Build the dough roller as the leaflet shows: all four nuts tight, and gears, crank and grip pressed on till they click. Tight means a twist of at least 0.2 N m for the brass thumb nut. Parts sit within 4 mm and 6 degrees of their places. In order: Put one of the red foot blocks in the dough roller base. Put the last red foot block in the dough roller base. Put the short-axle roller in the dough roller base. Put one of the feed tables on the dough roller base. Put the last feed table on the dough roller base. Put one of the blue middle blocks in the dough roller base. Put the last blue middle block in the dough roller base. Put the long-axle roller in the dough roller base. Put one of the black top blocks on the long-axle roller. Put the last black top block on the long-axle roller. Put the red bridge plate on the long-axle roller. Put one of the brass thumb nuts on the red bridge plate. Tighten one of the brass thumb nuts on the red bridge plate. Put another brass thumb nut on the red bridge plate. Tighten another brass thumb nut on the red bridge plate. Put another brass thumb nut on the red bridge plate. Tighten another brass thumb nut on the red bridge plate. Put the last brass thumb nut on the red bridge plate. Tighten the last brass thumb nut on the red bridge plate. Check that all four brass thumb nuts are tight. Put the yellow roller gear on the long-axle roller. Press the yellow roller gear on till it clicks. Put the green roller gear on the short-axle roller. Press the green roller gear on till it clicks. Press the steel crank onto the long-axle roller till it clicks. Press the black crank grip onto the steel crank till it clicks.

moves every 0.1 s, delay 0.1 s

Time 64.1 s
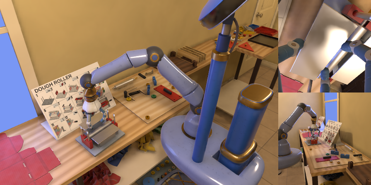C535 R438704467500600499574499433069t500451647i534520646m466520646e515617483

R500504500
R500504500
R500505500
R501505500
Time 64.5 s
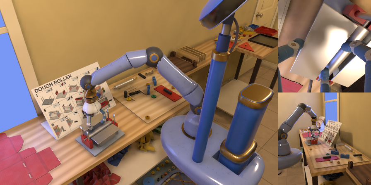C535 R438706467500600499574499433069t500451647i534520646m466520646e514617483

R501505500
hold
hold
hold
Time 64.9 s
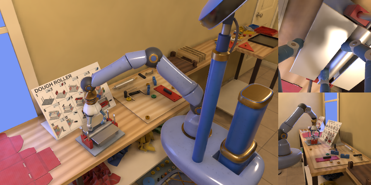C535 R438709467500600499574499433069t500451647i534520646m466520646e514618483

R500500500t500510499i498495499m502495499
Rt500503500i500498500m500498500
Rt500499500i501500500m499500500
Rt500499500i501501500m499501500
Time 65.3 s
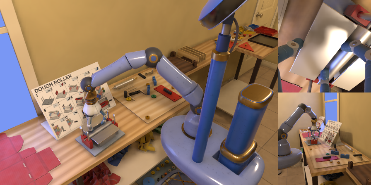C535 R438709467500600499574499433070t500450647i534520646m466520646e513618483

Rt500499500i502501500m498501500
Rt500499500i503502500m497502500
Rt500498500i504502500m496502500
Ri504503500m496503500
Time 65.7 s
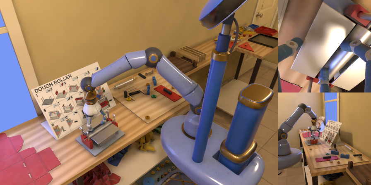C535 R438709467500600499574499433072t500448647i535520646m465520646e514618483

R500499500t500501500i504503500m496503500
R501491500t500503500
R501481499t500504500i503502501
R500468500i503502501m497502501
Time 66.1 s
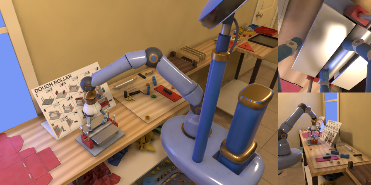C535 R438707467500600499574499433078t500448647i539522646m461522646e514617483

R500460500m497502501
R500461500i502501500m497501500
R500468500
R500482500
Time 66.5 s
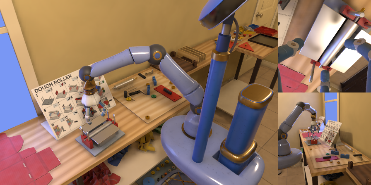C535 R438692467500600499574500433081t500451647i542524647m458524647e517613482

R500494500
hold
hold
R507500510500505499500t500503500i498499500m503499500
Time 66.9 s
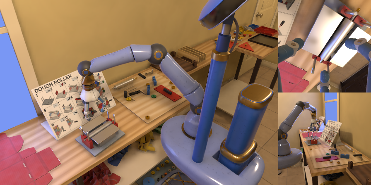C535 R438687467500600499574499433082t500451647i543525647m457524646e518613481

R515501521500510500500t500508500i493496500m507496500
R523502534500517500500t500512500i490494500m511494500
R529502543500522500500t500512500i490494500m510494500
R533502548500525499500i493496500
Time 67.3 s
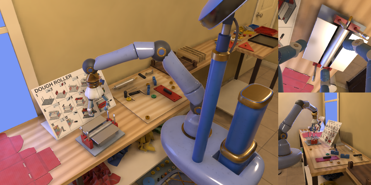C535 R444688476500600499563499423069t500458647i537521647m463521647e523609484

R535503551500526499500t500505499i494497499m505497499
R535503552500526499500t500503500i498499500m502499500
R535503552500526499500t500502500i499499500
R536503552500527499500t500505499i495497499m505497499
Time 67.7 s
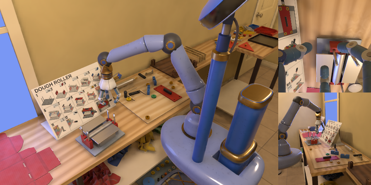C535 R458689497500600499530499405051t500467646i529517646m471517646e535602488

R535503552501526500500t500501500i498499500m501499500
R535505552501526499500t500502500i498499500m502499500
R535506552500527499500t500499501m500500501
R535508551500526499500t500499500
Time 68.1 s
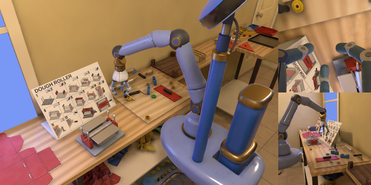C535 R473691520500600499491499400046t500469646i527516646m473516646e544600491

R536509552501526500500t500499500
R535510552501526500500
R534511551501526499500
R534513550501526499500
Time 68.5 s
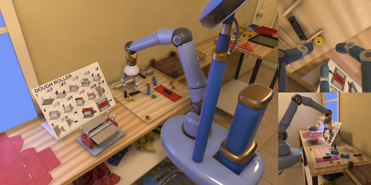C535 R487695542500600499454499411046t500469647i527515646m473516647e548600497

R534514549500525500500
R535514551501525500500
R535515551501526500500
R534515550501526500500
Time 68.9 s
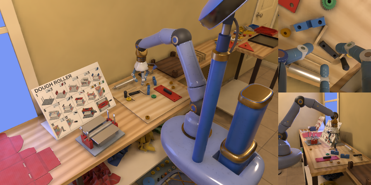C535 R502701564500600499424499435046t500469647i527515646m473516647e549605507

R534514550501525500500
R531513547501523500500
R528512541501521500500
R522510532501517500500
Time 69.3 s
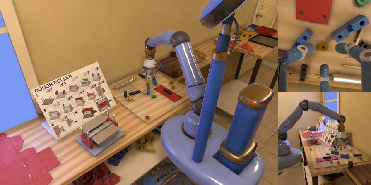C535 R516707585500600499405499468046t500469647i527515646m473516647e550613518

R515506521501511500500
R507503510501505500500
R502501503
hold
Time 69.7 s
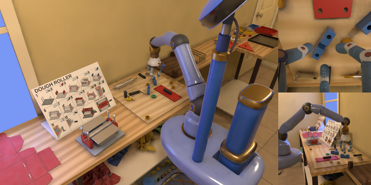C535 R523710595500600500401500485046t500469647i527515646m473516647e551618525

hold
R500507499
R500516499
R499520499500501499500
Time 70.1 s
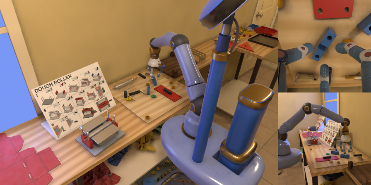C535 R523712595500600500401500485046t500469647i527515646m473516647e551619525

R499519499
R500517499500500500500
R500513499
R500507500
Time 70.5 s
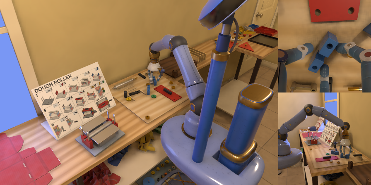C535 R522720595500600500401500486046t500469647i527515646m473516647e549621527

R500502500
hold
Rt500503500i498499500m503498500
Rt500509500i493496500m508496500
Rt500512500i490494500m510494500
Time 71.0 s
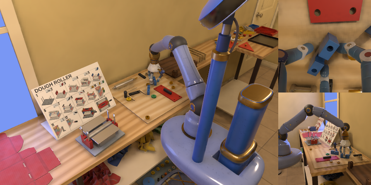C535 R522721595500600500401500486045t500469647i526515646m473515647e549622527

Rt500502499i497498499m504498498
Rt500507498i491495497m510494496
Rt500511495i486492493m515492493
R500498500t500514495i484491493m516491493
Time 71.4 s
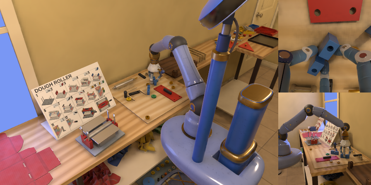C535 R522721595500600500401500486027t500478646i519511645m482510645e549622527

R500491500i490492495m511492495
R500483500t500513495e498493494
R500480499m503492497
R500480500t500514494i497493497
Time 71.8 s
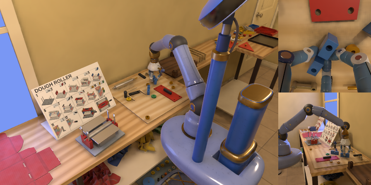C535 R522718595500600500401500486013t500480646i508509642m493509643e549621526

R500488500
Rt500512495i498492498m502491497
hold
Ri499492498m501491498
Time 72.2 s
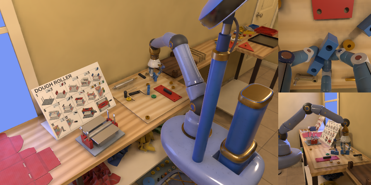C535 R522713595500600500401500486013t500480646i509509643m493509643e549619524

R500497499t500511495i500493498m500492498
R498487496i501493499m499492499
R495478490500498500500t500510495i502494499m498493499
R487476475500496499500
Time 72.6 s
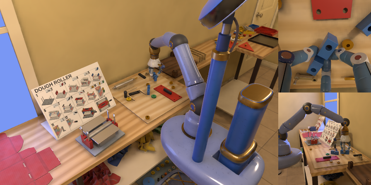C535 R522710594500600500401500486013t500479647i509508643m492508643e550617523

R478478461500494499500i503494499m498493499
R472483451501492499500t500514494i501493499m500492498
R471488447501491499500t500515493i499492498m501491497
R470491446500491499500t500516493m502490497
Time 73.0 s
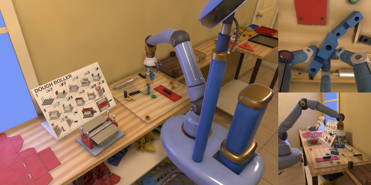C535 R514702579501600502403501478014t500479646i510508643m492508643e549608512

R470491446499491499500t500515493i499491497
R470491446499491499500m501490497
R469491446500491499500
R470492446500491499500
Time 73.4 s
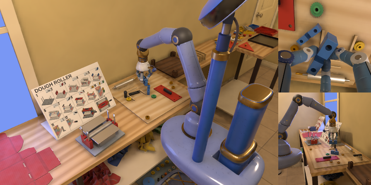C535 R501698556502600502407503465013t500479646i509508643m492508643e548600498

R470492445499491499500
R471491447499491499500i500491498m500490497
R470491447500491499500
R469491446500491499500
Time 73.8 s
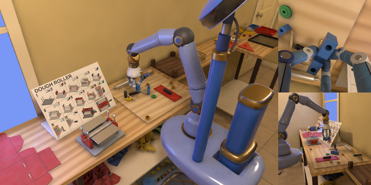C535 R489694533503600504412505453013t500479646i509507643m492508643e548597488

R470491447500492499500
R470491447499492499500i501491498m499490498
R470492445499491499500
R470492446500491499500
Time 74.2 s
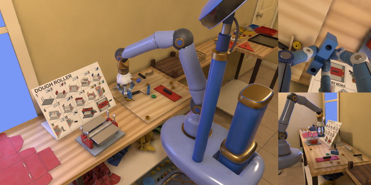C535 R476690509505600505419507442013t500479646i509507643m492508643e545596482

R470491447500491499500
R472492450499492499500
R474494454499492499500
R481501466500494500500
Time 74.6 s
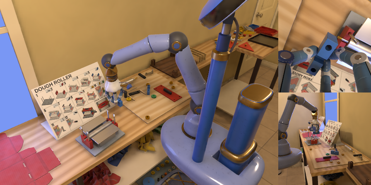C535 R464687487506600506427508432013t500479646i509507643m492508643e538598477

R488506478500496500500
R495505490
hold
hold
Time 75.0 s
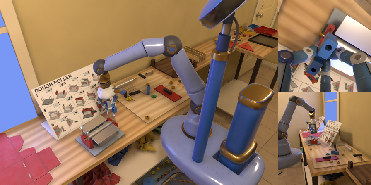C535 R458688476506600506432509427013t500479646i509507643m492508643e532601475

hold
hold
R500501499499500501500i502491499m498490498
R499502499499500502500
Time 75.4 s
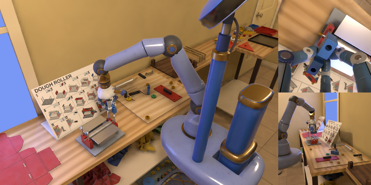C535 R458688476506600506432508427013t500479646i509507643m492508643e532601475

R499503499
R500504500
R500505500
R500505500i502492499m497491499
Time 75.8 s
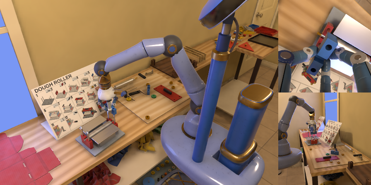C535 R458690476504600505432507427014t500479646i510507643m492507643e533601475

R500505500
R501505500
R501507500
R500508500
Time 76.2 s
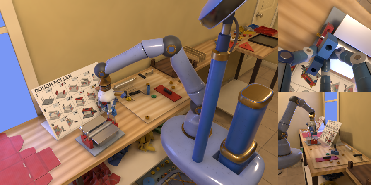C535 R458692475505600505432507427014t500479646i510507643m491507643e532601476

R500508500t500514494i503493499m497492499
R500508500
hold
R500502500
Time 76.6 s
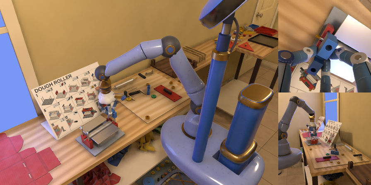C535 R458696475505600505432507427014t500479646i510508643m491508643e531602476

Rt500515493i502492499m498491499
hold
R500500500
R500506500
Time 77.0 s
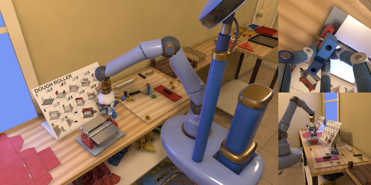C535 R458696475504600505432507427014t500479646i510508643m491508644e531602476

R500512500
R500518500
R501521500
R501518500
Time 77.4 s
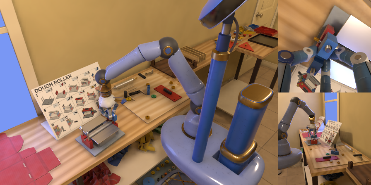C535 R458702475505600505432507427014t500479646i510507643m491508644e529603476

R500512501t500514494i503493499m497492499
R500506500
Rt500513494
Rt500514494
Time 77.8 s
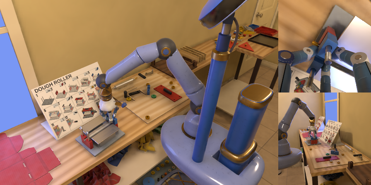C535 R458707475504600505432507427014t500479646i510508643m491508644e527605477

Rt500515493i502492499m498491498
Rt500511495i501494499m499493499
Rt500504499i500498500m500498500
Rt500499500i501500500m499500500
Rt500499500i502501500m498501500
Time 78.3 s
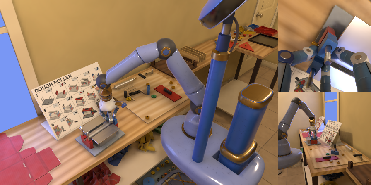C535 R458707475504600505432507427014t500478647i510508643m491508644e527605477

Rt500499499i503501500m497501500
Rt500498499i503501500m497501500
Rt500495500i507503501m492503501
Rt500493500i510505502m488505502
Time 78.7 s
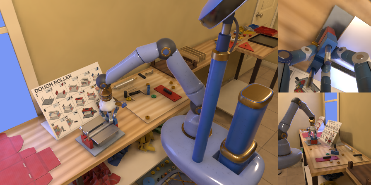C535 R458707475504600505432507427020t500476646i512509643m489509643e527605477

Rt500496500i510505502m489505502
Rt500499500i508503502m492503502
R500499500
R500492500i503501501m497501501
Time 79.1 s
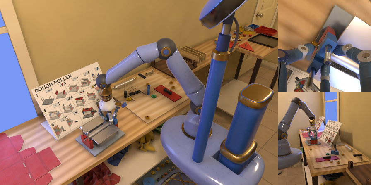C535 R458707475504600505432507427039t500470646i522514645m478514646e527605477

R500484500
R501474501
R500468501
R500467500
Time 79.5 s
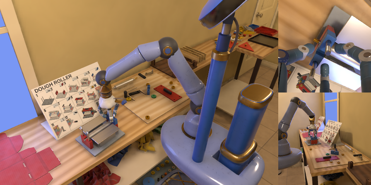C535 R458701476504600505432507427042t500471647i525515646m475515646e529603476

R500473499
R500485500
hold
R500500500
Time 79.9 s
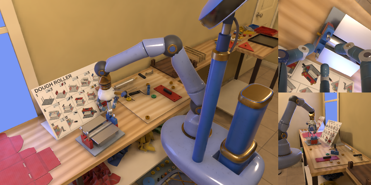C535 R458690475504600505432507427042t500471647i525515646m475515647e533601476

hold
hold
hold
R504500506500507501500t500498500i502501500m498501500
R508500512500515501500
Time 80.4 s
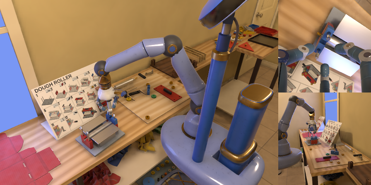C535 R458690475504600505432507427042t500471647i525515646m475515647e533601476

R513501520500524501500
R516501526501532502500
R518501530501537502500
R520501530501539502500
